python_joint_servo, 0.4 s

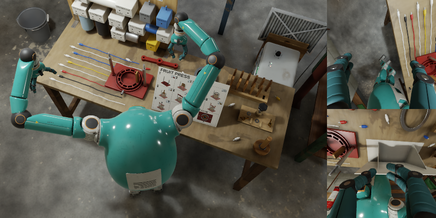R joints 150 70 -125 83 -37 103 -42, 423 -272 315, -32 8 -94, -32 -95 3, 22, tips 0 -20 146, 12 19 147, -12 19 147. L joints 101 108 -57 97 -68 114 -29, 361 469 315, 1 0 -100, 64 -77 1, 126, tips 0 75 145, 12 -74 147, -12 -74 147. Torso joints 456. Base. Camera -593 0 1771, 43 -9 -90, -15 -99 3
right.servo_j([2.617, 1.229, -2.184, 1.455, -0.649, 1.796, -0.724])
right.gripper.move(0.022)
right.move_thumb(0.000, -0.020, 0.146)
right.move_index(0.012, 0.019, 0.147)
right.move_middle(-0.012, 0.019, 0.147)
left.servo_j([1.762, 1.879, -0.994, 1.700, -1.185, 1.989, -0.514])
left.gripper.move(0.126)
left.move_thumb(0.000, 0.075, 0.145)
left.move_index(0.012, -0.074, 0.147)
left.move_middle(-0.012, -0.074, 0.147)
torso.move(0.456)
base.move(0.000, 0.000, 0.000)

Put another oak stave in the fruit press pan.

right.servo_j([2.614, 1.523, -2.094, 1.552, -0.783, 1.787, -0.201])
left.servo_j([1.762, 1.879, -0.994, 1.700, -1.186, 1.990, -0.513])
